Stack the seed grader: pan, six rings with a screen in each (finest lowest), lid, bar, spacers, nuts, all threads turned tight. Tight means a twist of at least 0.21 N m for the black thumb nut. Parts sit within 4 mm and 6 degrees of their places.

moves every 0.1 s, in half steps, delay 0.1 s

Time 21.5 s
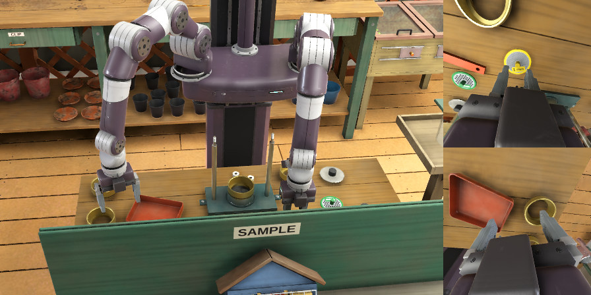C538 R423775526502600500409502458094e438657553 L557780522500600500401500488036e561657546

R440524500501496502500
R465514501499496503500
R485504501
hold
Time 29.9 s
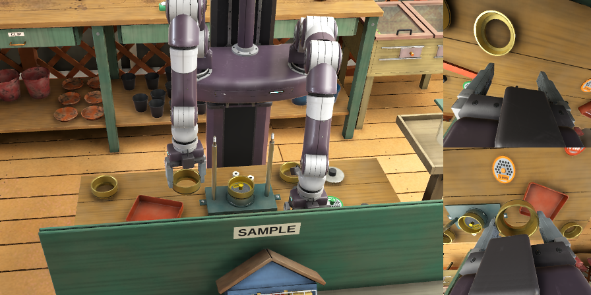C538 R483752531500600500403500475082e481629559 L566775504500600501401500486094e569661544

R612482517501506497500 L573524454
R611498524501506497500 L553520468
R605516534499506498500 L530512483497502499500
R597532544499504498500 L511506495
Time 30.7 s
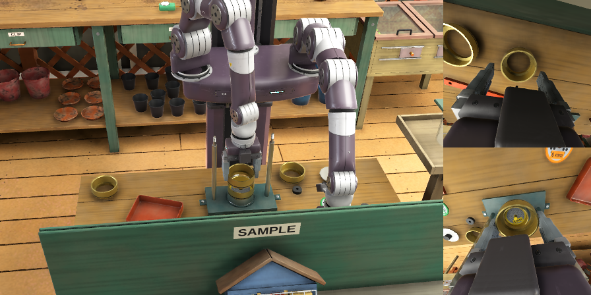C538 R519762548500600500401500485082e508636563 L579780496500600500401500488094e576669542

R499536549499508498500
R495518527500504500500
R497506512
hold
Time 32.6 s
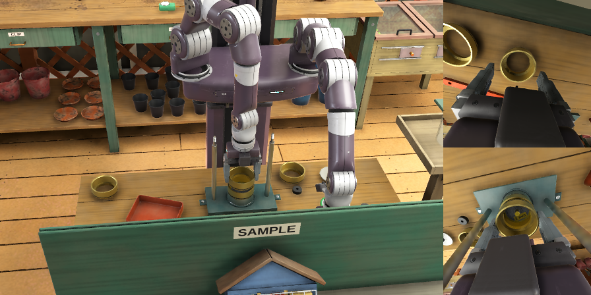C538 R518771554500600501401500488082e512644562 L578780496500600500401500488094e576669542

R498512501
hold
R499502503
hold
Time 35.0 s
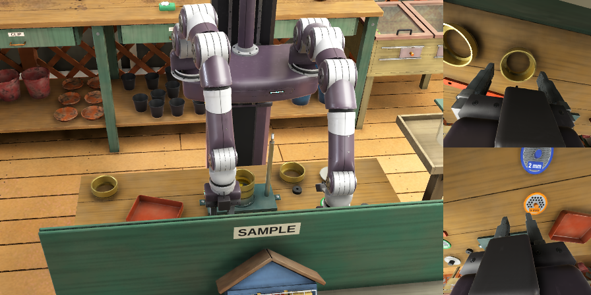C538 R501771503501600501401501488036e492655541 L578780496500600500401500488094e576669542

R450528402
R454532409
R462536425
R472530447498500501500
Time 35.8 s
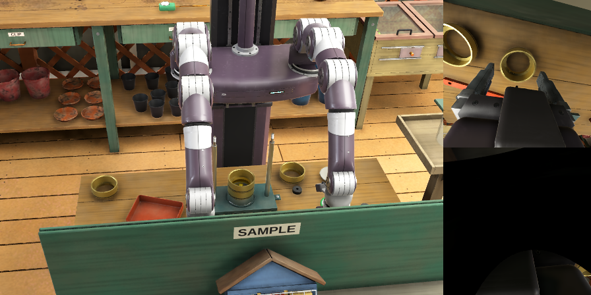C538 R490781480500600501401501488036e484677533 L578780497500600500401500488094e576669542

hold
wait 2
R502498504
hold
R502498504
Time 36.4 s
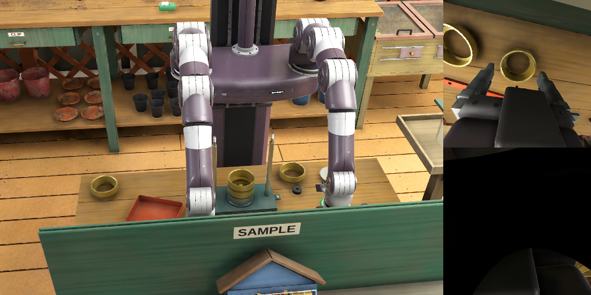C538 R490781480500600500401500488036e485677533 L578780496500600500401500488094e576669542

hold
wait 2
R504510503
R507524501
R505534502
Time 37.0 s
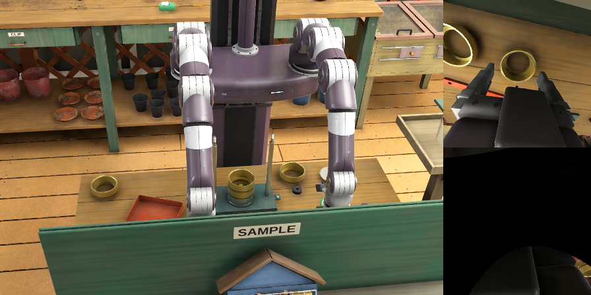C538 R491783480500600501401500488036e485680533 L578780496500600500401500488094e576669542

R503536501
R502534504
R499524503
R499510503
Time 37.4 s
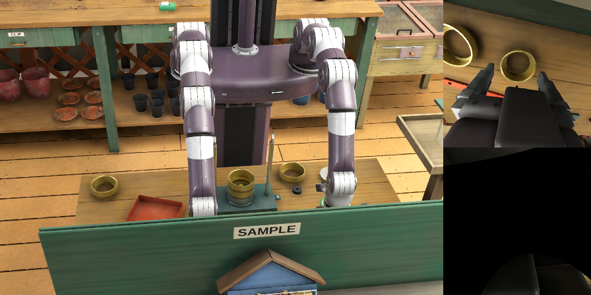C538 R491790480500600501401500488036e485688533 L578780496500600500401500488094e576669542

hold
hold
R501498502500500500470
hold
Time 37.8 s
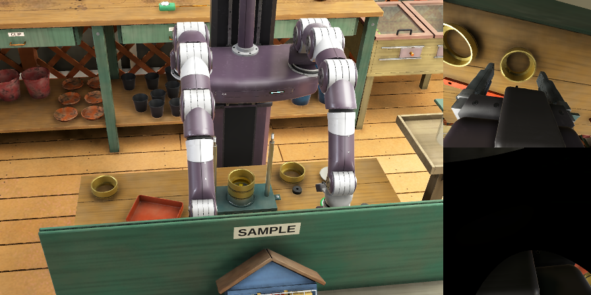C538 R491791480500600501401500488032e485688533 L578780496500600500401500488094e576669542

hold
hold
R500494504
R500480504
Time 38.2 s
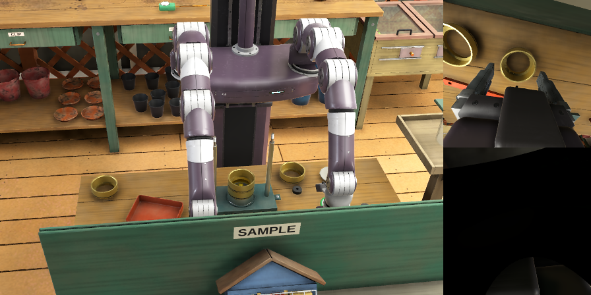C538 R491791480500600501401500488012e485688533 L578780496500600500401500488094e576669542

R500460504
R504440513
R514428529
R526432554
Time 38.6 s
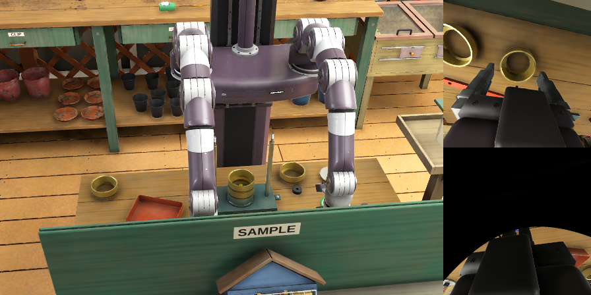C538 R492780483500600500401500488012e486674533 L578780496500600500401500488094e576669542

R538442579
R545456594
R550462600
R551468602
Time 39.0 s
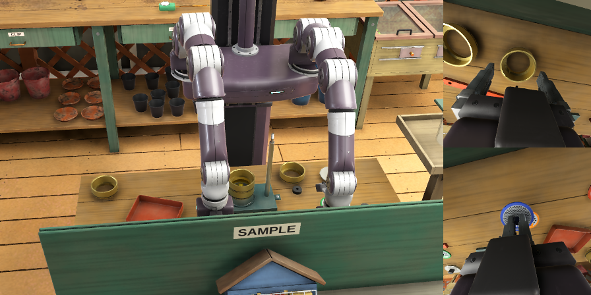C538 R501770500500600499401500488012e492655541 L578780497500600500401500488094e576669542

R550472603
R550474603
R548474604
R547476606
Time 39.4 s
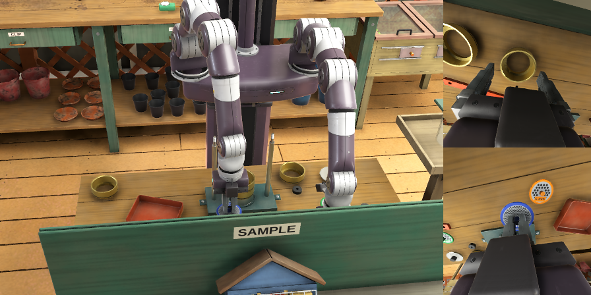C538 R511764521500600500401500488012e500644551 L578780496500600500401500488094e576669542

R545480607
R538486611
R528490609
R514496598
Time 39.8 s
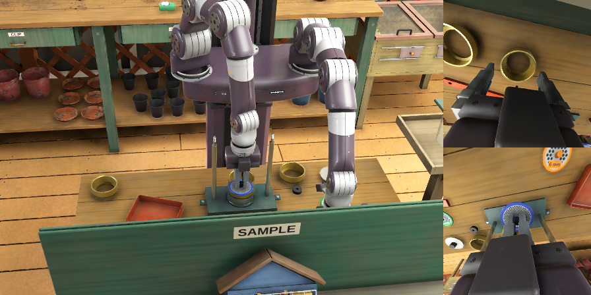C538 R519761543500600500401500488012e507637562 L578780497500600500401500488094e576669542

R501500580
R498502550
R498502523
hold
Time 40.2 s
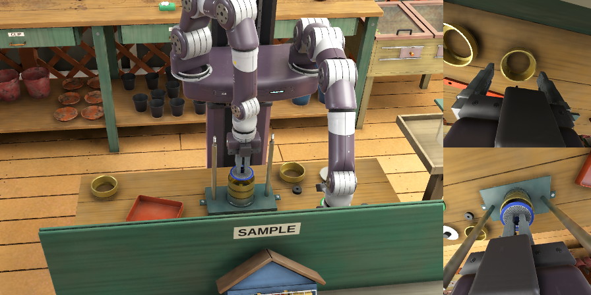C538 R518761554500600500401500488012e510635566 L578780497500600500401500488094e576670542

hold
hold
hold
R499508503499500498500 L496508502
R499520503 L494522501
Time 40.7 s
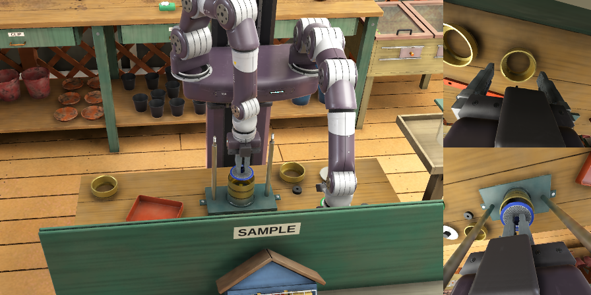C538 R519762555500600500401500488012e510636566 L578780496500600500401500488094e576670542

R498530501 L496528500
R500534500 L497528499
R501532502 L499526503
R499526503 L499520503
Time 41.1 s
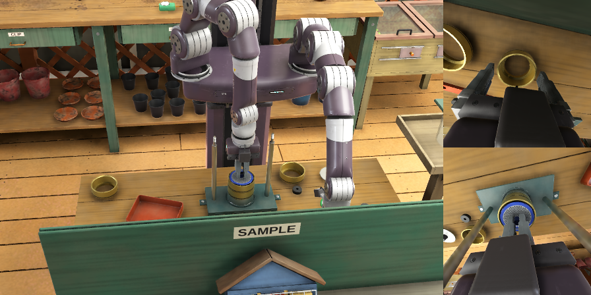C538 R518768554500600500401500488012e512642563 L577787496500600500401500488094e575676542

R499520503 L499510503
R499514503
hold
hold
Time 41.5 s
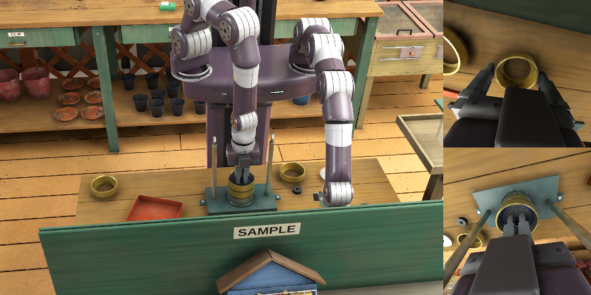C538 R518772555500600500401500488012e512645563 L577789496500600500401500488094e575678541

R498502501500500500517 L501498502500500500479
hold
hold
R501498502
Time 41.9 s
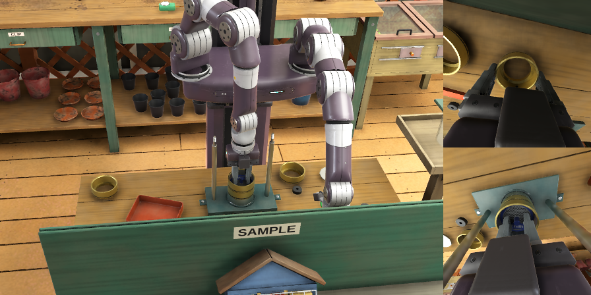C538 R518773554500600500401500488029e512646563 L578789496500600500401500488083e576678542

R501494502 L498496501
R499482503 L498482501
R499466498 L498464501
R500456487500502500500 L491444509
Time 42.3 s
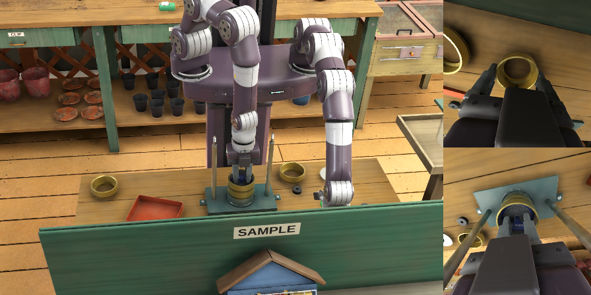C538 R519769554500600500401500488029e511643564 L577785496500600500401500488083e575675542

R500458471500502500507 L479432517
R497472444500506500500 L458432529500498500500
R490490420500510500500 L437444544502496499500
R470504410500512500500 L421458553502496499500
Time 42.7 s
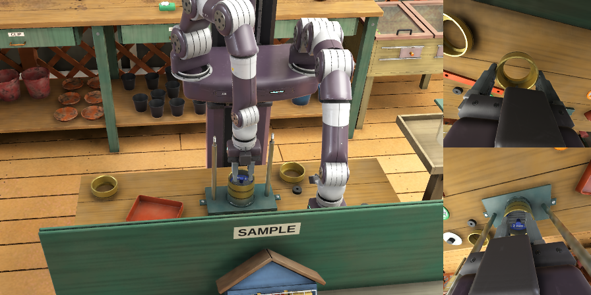C538 R518764543501600501400501493036e507639560 L570773502500600499401500487083e570659544

R451510408498514501500 L415466559
R438512412498514501500 L411470560501496502500
R431514418498512501500 L412472562
R424514426498510501500 L413474564
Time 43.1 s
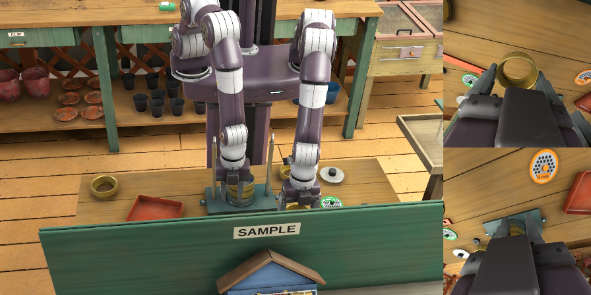C538 R507767524501600501400501502036e497644551 L552767514501600500401500484083e558649550

R418514431 L414476566503498501500
R411514439 L416478569
R407514445499498503500 L418478570501502502500
R405514450499494503500 L423482575
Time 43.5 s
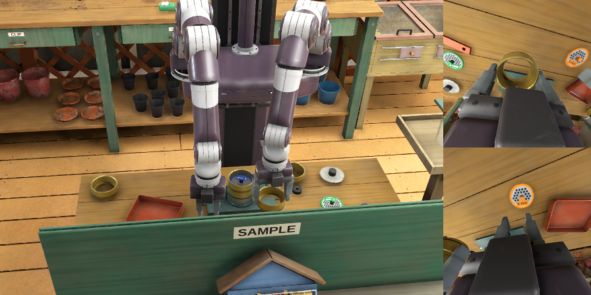C538 R489770510501600501400501504036e485650544 L534762527501600500401501484083e546642558

R405514455498492501500 L427484579501504502500
R400514455498492501500 L435488587
R401516457499492503500 L446492590500504500500
R402516458499492503500 L465498584500504500500
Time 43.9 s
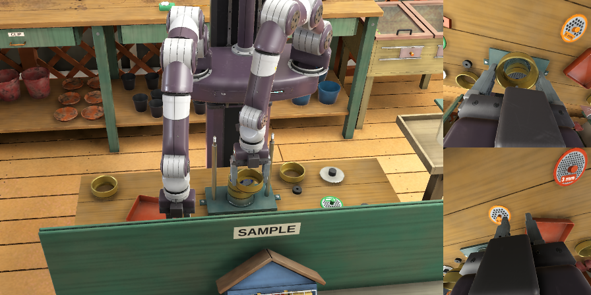C538 R469773500501600501400501498036e471658539 L521759544501600499401501487083e536637567

R403516456499490503500 L482502573503504501500
R403518456496490502500 L496502546
R407520458496492502500 L501500520
R416524463499492503500 L501498506
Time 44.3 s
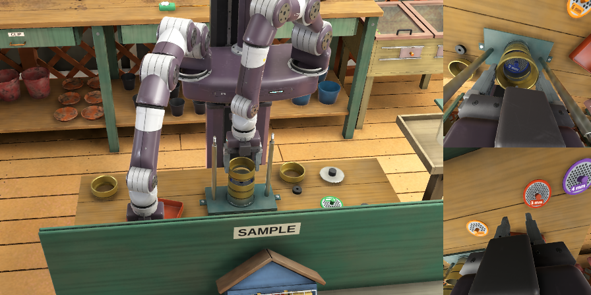C538 R448777491501600501400501492036e459669537 L518760554500600500401500488083e533636571

R432524470499494503500
R460516482498496501500
R483506493
hold
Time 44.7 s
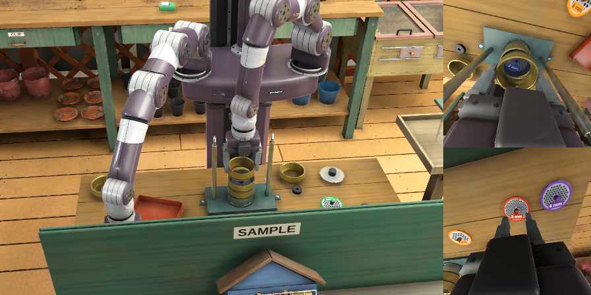C538 R439781486501600501401501489036e454678537 L518760554500600501401500488083e532636572

hold
hold
hold
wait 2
L504498503
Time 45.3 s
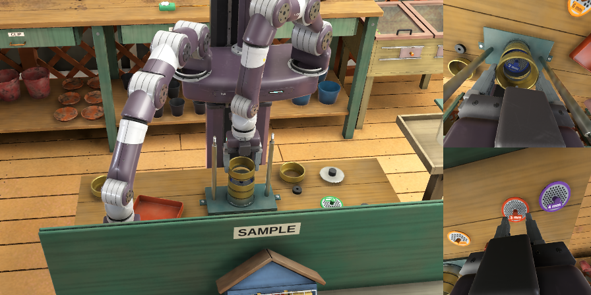C538 R438781486501600500401501489036e454678537 L518760554500600501401500488083e532636572

hold
L504498503
hold
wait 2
R507508501 L503508501
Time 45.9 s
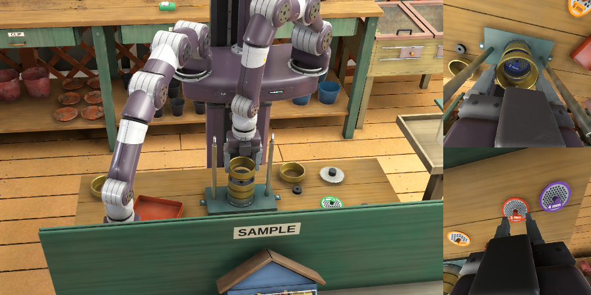C538 R439781486501600500401501489036e454678537 L519760554500600501401500488083e533636571

R512520501 L503516501
R510532502 L503522501
R505536502 L502520504
R502534504 L502518504
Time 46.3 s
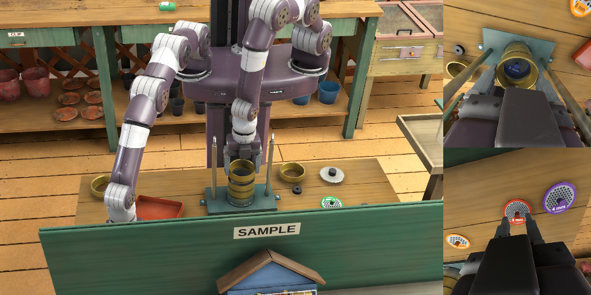C538 R440787486501600501401501489036e455684536 L519764554500600501401501488083e531640570

R501522502 L501510502
R501510502 L501504502
hold
hold
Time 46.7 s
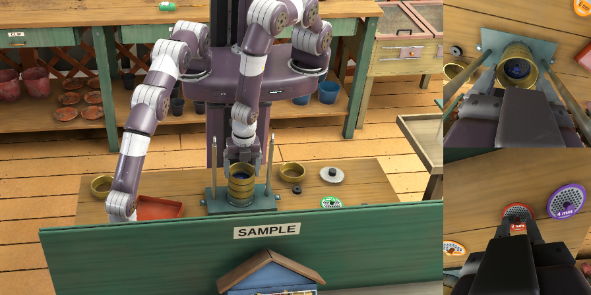C538 R440791486501600500401501489036e455688537 L519766554500600501401501488083e531641569

hold
R501498502501500502470 L504504503500500500511
hold
hold
hold
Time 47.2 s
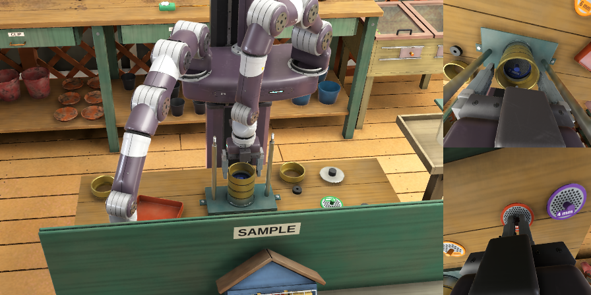C538 R440791486500600501401500489012e455688536 L519766554501600501401501488094e531641569

R502488504 L502488504
R502470504 L502470504
R509450505 L502456495
R518432509 L503450479498498501500
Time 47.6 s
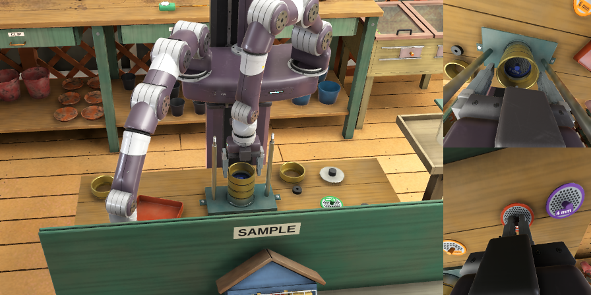C538 R440788486500600500401500489012e455682536 L519762554500600501401500488094e532637571

R538430519500502500500 L514460455500496500500
R564438531500506500500 L526480430500494500500
R584450541502508499500 L546498416500490500500
R593460546502510499500 L564510416500488500500
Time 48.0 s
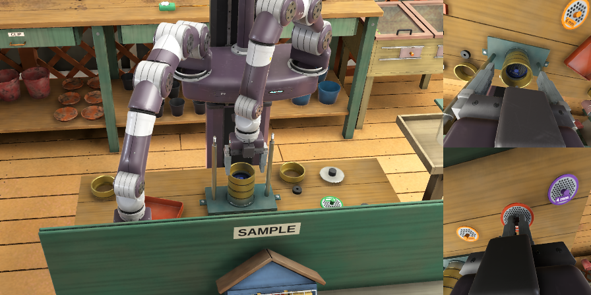C538 R449775490499600499400499491012e462664538 L522756543500600501401500485094e540636566

R597466549501510497500 L577518421499488498500
R598468551501510497500 L585520428497488499500
R598470551502510499500 L593522435497490499500
R599472550502510499500 L597522442
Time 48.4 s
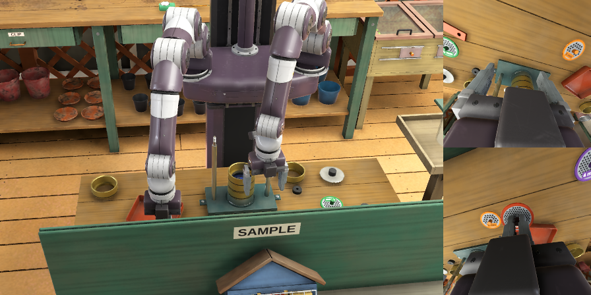C538 R469768500500600499400500499012e474652542 L538760526500600501403500476094e551642556

R600474552501508497500 L602524449
R599474552501508497500 L604524454497502499500
R597474553502506499500 L605522460497504499500
R594474557502504499500 L606522462499506498500
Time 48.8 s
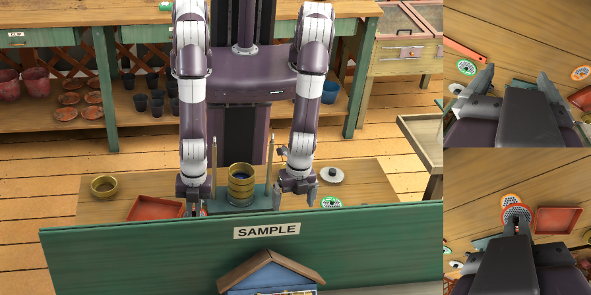C538 R489762511500600500400500505012e487643547 L559765515499600501403500476094e566648550

R590474563 L607522464499506498500
R585474570501496497500 L609524463499506498500
R578476578501490497500 L607524464496508497500
R570480586502488499500 L605524465496508497500
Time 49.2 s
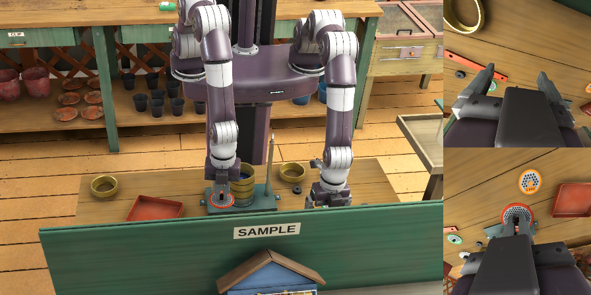C538 R507757524500600500400500504012e498636556 L582770507499600501402500480094e580656546

R560484593502486499500 L605524465499508498500
R548488599502484499500 L607526464499506498500
R531494596502484499500 L599528466499506498500
R512500585502488499500 L585530470499506498500
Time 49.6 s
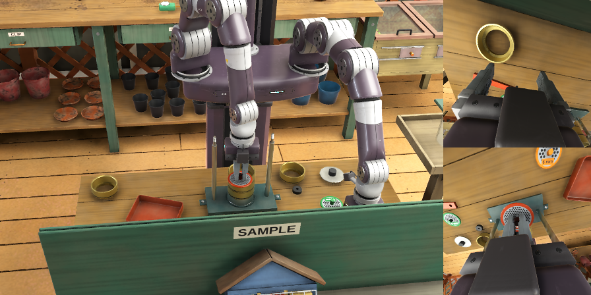C538 R518754543500600499400500493012e506631567 L604776499499600501401499485094e593669545

R499502563502492499500 L561524479
R496500533 L532514489496502497500
R497500512 L509504496
L500500500
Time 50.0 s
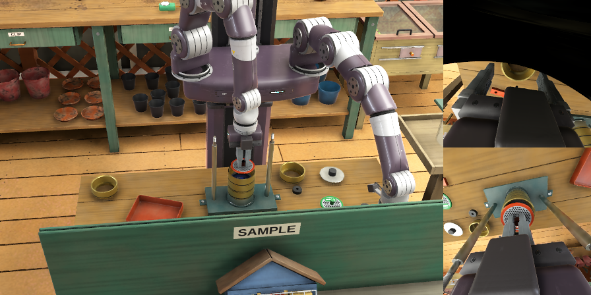C538 R519754554500600500401500488012e507630570 L615780496500600500401500488094e598677545

hold
hold
R499498503
hold
R495498503 L496496500
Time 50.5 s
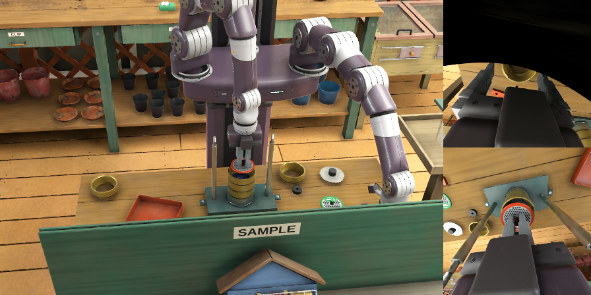C538 R519754554500600500401500488012e507630570 L615780496500600500401500488094e598677545

L494496501
R496500502
hold
hold
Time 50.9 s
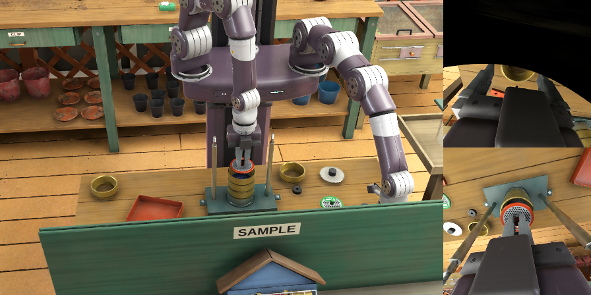C538 R518755554500600500401500488012e507630570 L614780495500600500401500488094e597676545

R498508501 L496510500
R498520501 L493520499
R498530501 L493528499
R499534503 L497528499
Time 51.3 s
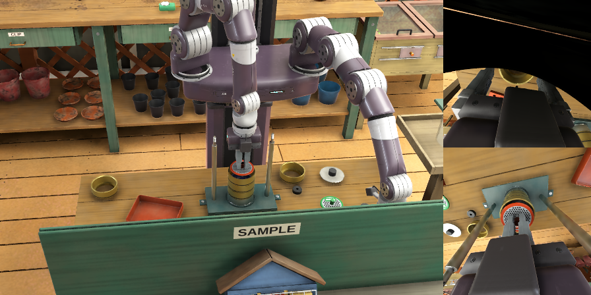C538 R518758554500600500401500488012e508633568 L613784495500600500401500488094e597681545

R499532503499500498500 L499526503
R499528503 L499520503500500500500
R499520503 L499512503
R497514504
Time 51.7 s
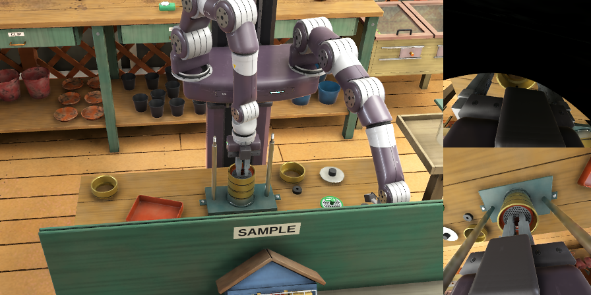C538 R519765554500600500401500488012e510638565 L613789495500600500401500488094e597686545

R498506501
R498502501
hold
hold
R498502501500500500518 L496498502500500500479
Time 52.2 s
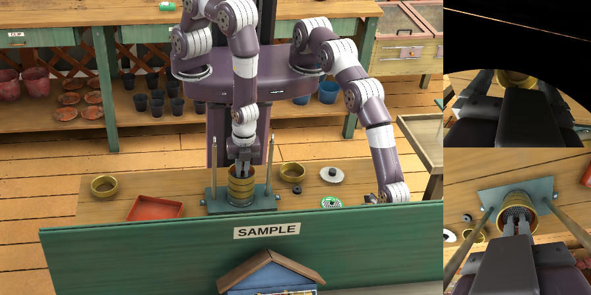C538 R519765554500600500401500488012e510639565 L613789495500600500401500488094e597686545

hold
hold
hold
R499488503 L498490501
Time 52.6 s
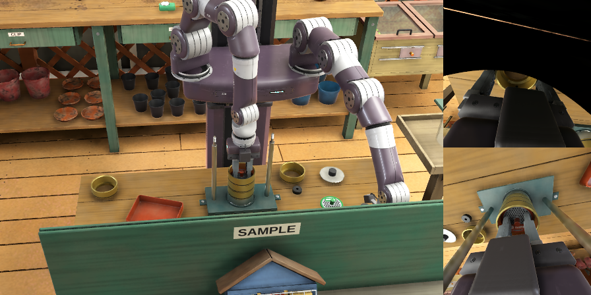C538 R519766554500600500401500488030e510639565 L613789495500600500401500488083e597686545

R499472503 L498476501
R497460495 L497456504
R498454483500502500500 L494440510
R498462459500504500506 L483434519
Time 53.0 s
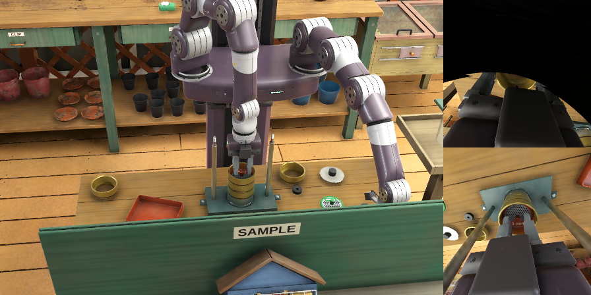C538 R519760553500600500401500488030e508633567 L613783495500600500401500488083e597677545

R493482430500504500500 L466442536
R482502411500506500500 L450456553
R466518406500508500500 L438468565
R451528408498508501500 L435476572
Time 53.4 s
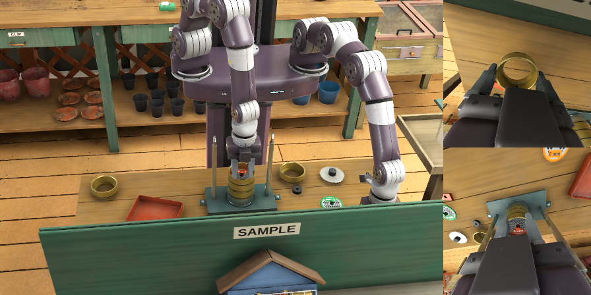C538 R517758538500600501400501492036e503636559 L606773503500600499401500488083e592660548

R443532414498508501500 L435480572
R432536424498504501500 L445484562
R422540435498498501500 L462488545
R415542457498494501500 L477494527
